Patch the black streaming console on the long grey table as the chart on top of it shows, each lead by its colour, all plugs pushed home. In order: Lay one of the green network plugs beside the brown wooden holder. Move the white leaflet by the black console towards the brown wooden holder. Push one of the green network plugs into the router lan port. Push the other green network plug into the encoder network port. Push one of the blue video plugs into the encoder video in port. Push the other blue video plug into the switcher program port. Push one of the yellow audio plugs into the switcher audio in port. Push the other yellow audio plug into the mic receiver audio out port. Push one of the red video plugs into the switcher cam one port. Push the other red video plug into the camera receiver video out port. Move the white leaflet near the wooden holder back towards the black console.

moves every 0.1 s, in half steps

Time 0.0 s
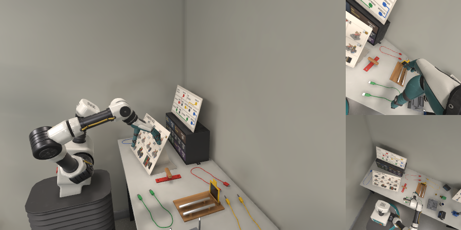C520 R465620491500600500594500533096t515488623i521606624m504606625r487607622l472604602e381591436

R497496501
E491500
E468501
E435503
E400505
E374506
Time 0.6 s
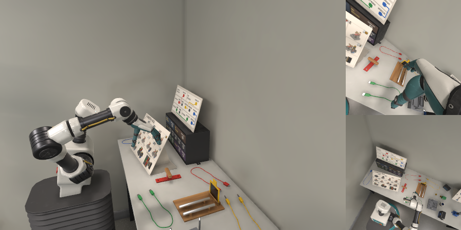C520 R465620491500600500594500533096t515488623i521606624m504606625r487607622l472604602e381591436

E360506
E362506
E379505
E408504
E444502
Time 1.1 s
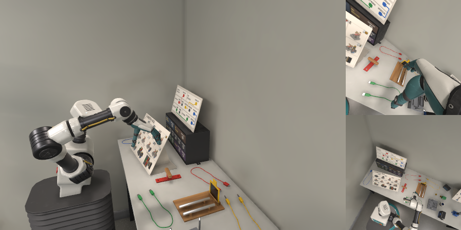C520 R465620491500600500594500533096t515488623i521606624m504606625r487607622l472604602e381591436

hold
hold
hold
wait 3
R497496502
R497490502
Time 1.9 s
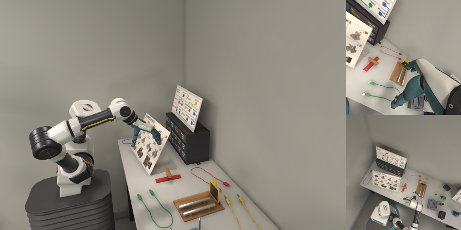C520 R465620491500600500594500533096t515488623i521606624m504606625r487607622l472604602e381591436

R494482502e498488494
R494472502e497476492
R493462500500500497500e496462491
R496458501e497456492
R496448501e495448496
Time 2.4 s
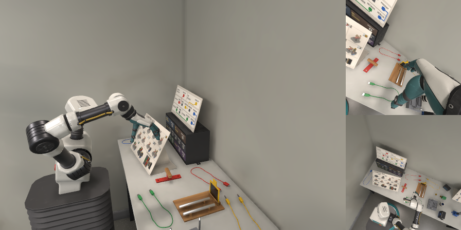C520 R464613490501600500594499533096t515488623i521606624m504606625r487607622l472604602e379583436

R497442502e497446502
R498446504e497450502
R500452503e499452498
R498454501e499452496
R498452501e499452496
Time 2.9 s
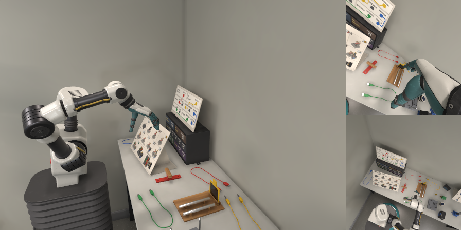C520 R464600490501600500594499533096t515488623i521606624m504606625r487607622l472604602e378569437

R497452502e498452497
R498456504e499454496
R498456504e498454494
R497452502502502499500e497454495
R494448499500502497500e493456493
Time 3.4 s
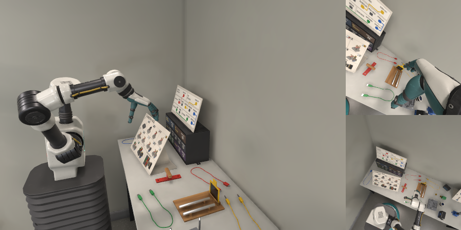C520 R463588490501600501594499533096t515488623i521606624m504606625r487607622l472604602e377556437

R492448499e491458491
R487444499500500497500e489460491
R487442499502500496500e488460489
R487440499e486460488
R487444499500500497500e489460488
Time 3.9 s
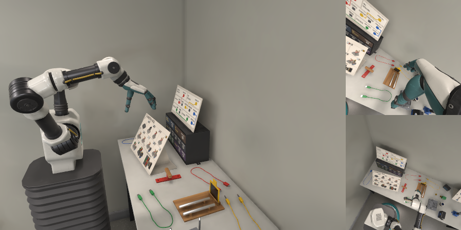C520 R461574489504600502595496532096t515488623i521606624m504606625r487607622l472604602e373545436

R490444500500500497500e489460491
R490448500500500497500e490462490
R493448500e493462490
R493448500500500497500e493460490
R494446502e494458492
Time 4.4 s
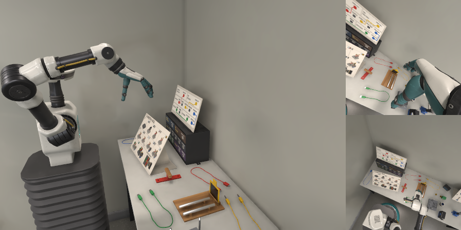C520 R459561488506600502594494532096t515488623i521606624m504606625r487607622l472604602e370533435

R494446502e494458492
R494448502e497458492
R494452502e497460490
R497450502500500497500e497460490
R500454503e500460490
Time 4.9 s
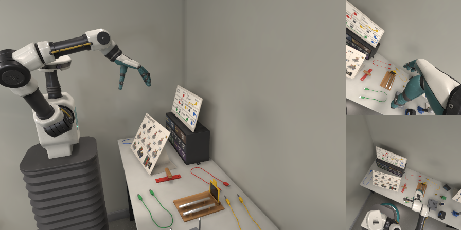C520 R457548488507600503594492532096t515488623i521606624m504606625r487607622l472604602e368522435

R500460503e502462489
R500470503e504468488
R500480503e503482490
R501490504e503496493
R501496504
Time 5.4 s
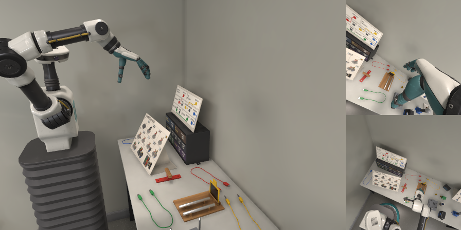C520 R457542488508600503594492532096t515488623i521606624m504606625r487607622l472604602e368514433

hold
hold
hold
hold
B499498504
B498495512
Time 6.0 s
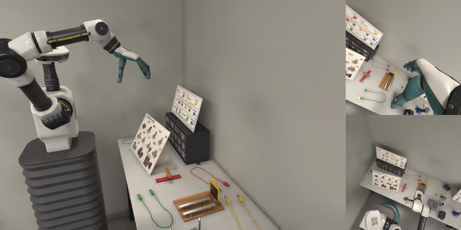C520 R457542488508600503594492532096t515488623i521606624m504606625r487607622l472604602e369515434

B496490524
B495484536
B493479547
B492475557
B490472565
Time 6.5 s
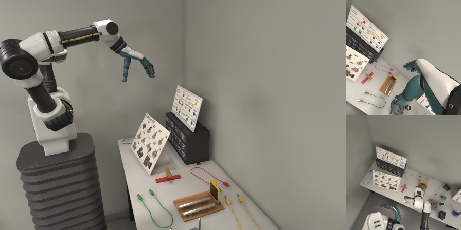C520 R461542493507600504589492545096t515488623i521606624m504606625r487607622l472604602e382515427

B490469573
B489467577
B489464581
B489464582
B489464582
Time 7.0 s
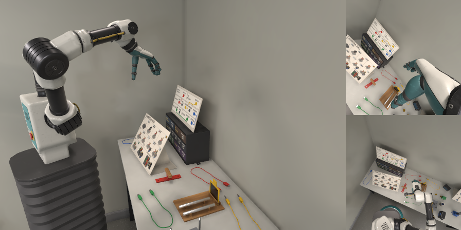C520 R467542507506600506573492568096t515488623i521606624m504606625r487607622l472604602e409515422

B489465580
B490467575
B491470570
B491473563
B492476555
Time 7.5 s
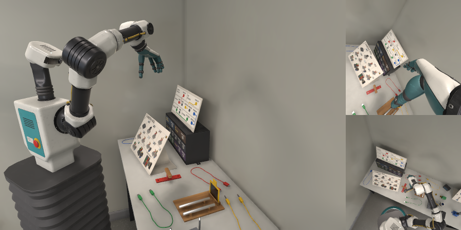C520 R470542521504600507553492585096t515488623i521606624m504606625r487607622l472604602e435514423

B493481544
B495486534
B496491522
B498496510
hold
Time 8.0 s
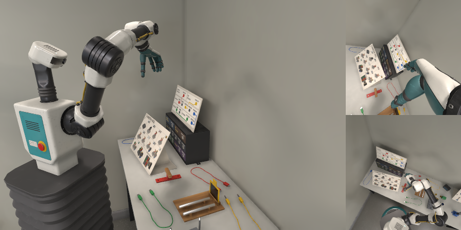C520 R470542526503600508543492590096t515488623i521606624m504606625r487607622l472604602e445514426

hold
hold
hold
hold
hold
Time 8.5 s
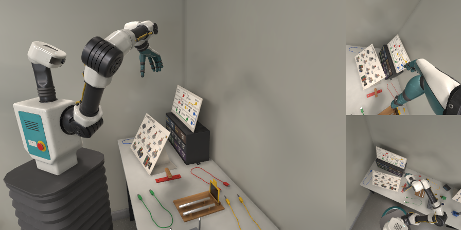C520 R470542527503600507543492590096t515488623i521606624m504606625r487607622l472604602e446515425

hold
hold
E500502
E501517
E502546
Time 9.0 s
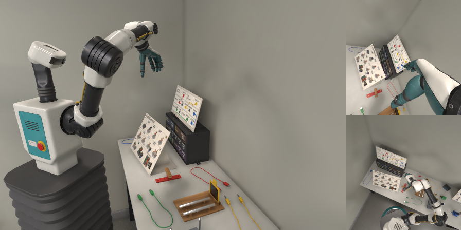C520 R469542527504600507543492590096t515488623i521606624m504606625r487607622l472604602e446514426

R500498502 E503579
E504604
E504610
E503594
E502561
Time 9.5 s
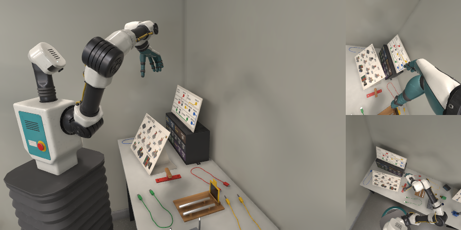C520 R470542526503600508543492590096t515488623i521606624m504606625r487607622l472604602e446515425

hold
hold
hold
hold
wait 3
Ri499500500m500493500r500499500
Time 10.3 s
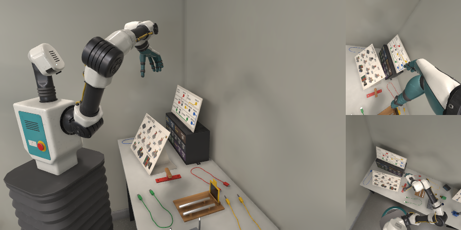C520 R470542526503600508543492590096t515488623i521606624m504606625r487607622l472604602e446515425

Ri497500500m500467494r500480501l501492504
Ri495500500m501445473r501448487l503463506
Rm502451457r502438457l507439486
Ri497500500m502475462r502461448l506449460
Rm501493480r501488463l504476457
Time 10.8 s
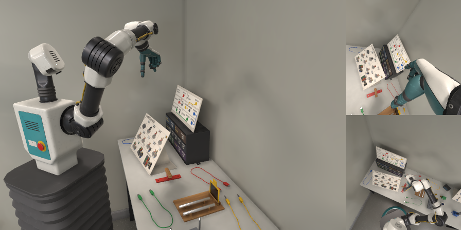C520 R470542526503600508543492590072t515488623i516605624m506545581r489540575l479539578e446515425

Rm500498493r501499488l500497473
Rm500499495r500500498
R499500506t500505501i500491501r500500497l500500495
R500508512501500506500t500512501i500484501
R502522523499498514500t500515501i500485501
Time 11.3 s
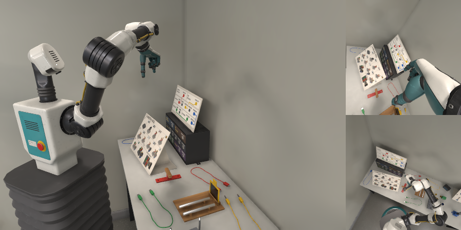C520 R470543528501600508543493590056t515497624i515592625m506543575r490540566l478539559e447515426

R506544540499496526500t500513500i500487500
R509564557500498539500t500512500i500487500
R513584568500500549500t500513500i500488500
R515598568499504555500t500512500i500488500
R518606563499508557500t500510500i500495500
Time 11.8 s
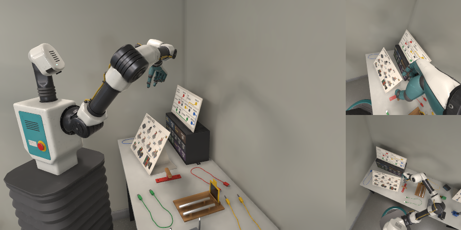C520 R471563542463592507543511590026t515517624i515573625m506543575r490540566l478539559e463521437

R518608553499512557500t500509500i500495500
R520612543499518557500t500502499i500495499
R522612535497522556500t501514497i502481496m500500497r500501498l501501499
R525616526495526554500t500503500i500497500m500501500r500501500l501500500
R527620516492528551500t501517496i502487496m500500498r500501498l500500499
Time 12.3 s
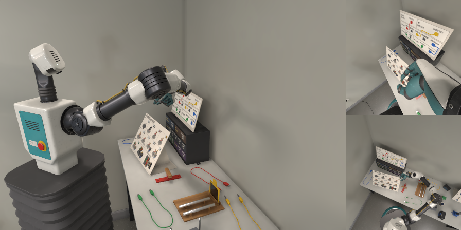C520 R476592552424563515546536581010t516528623i516562624m506544573r490540566l479539559e482539447

R529622506490530549500t499496502i498509502m500500501r500500501l500500501
R531626496489534547500m500500501
R529624486489536543500t499491502i498510502
R523618478488536540500t500497500
R511610476490538541500i500501500
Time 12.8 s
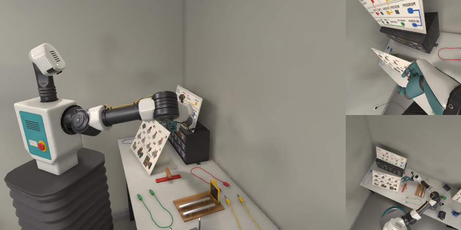C520 R484623550412531535547563561016t515525624i515568625m506544574r490540566l479539560e490561447

R501596476492538541500
R491582476494540542500
R482570476494540542500
R477566475494540542500
R475564471492542541500
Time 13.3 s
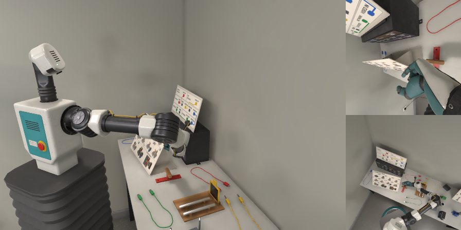C520 R481642544423502564537583542016t515525624i515569625m506544574r490540566l479539560e491578437

R474564468490542541500
R473564464485540542500
R469566459483538542500
R468564457481538541500
R464564454480538541500
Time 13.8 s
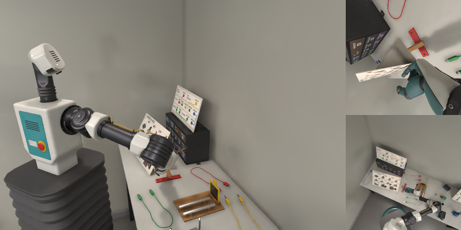C520 R476659535453489588514597520016t515525624i515569625m506544574r490540566l479539560e484594423

R466560456478538540500
R475554464476538538500
R487546475474538536500
R499542485472538535500
R501538494470536537500
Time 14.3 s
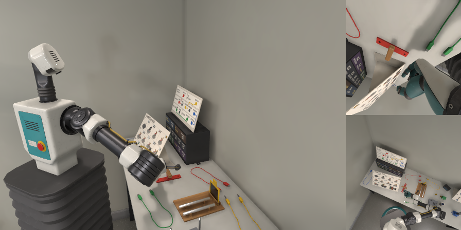C520 R473672527488499599484599499016t515525624i515569625m506544574r490540566l479539560e475604413

R490534500470530539500
R474532499467526542500
R458530498467518544500
R446530493464512546500
R448532485463510543500
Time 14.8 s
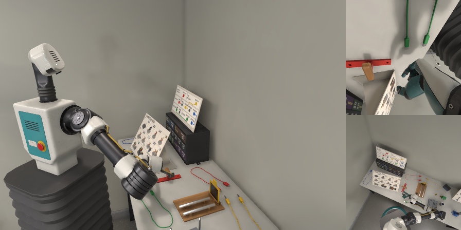C520 R465682525502527596447582478016t515525624i515569625m506544574r490540566l479539560e469615412

R458534475459508541500
R471536463456508538500
R480538455452508535500
R481532451451508533500
R479524453453506531500
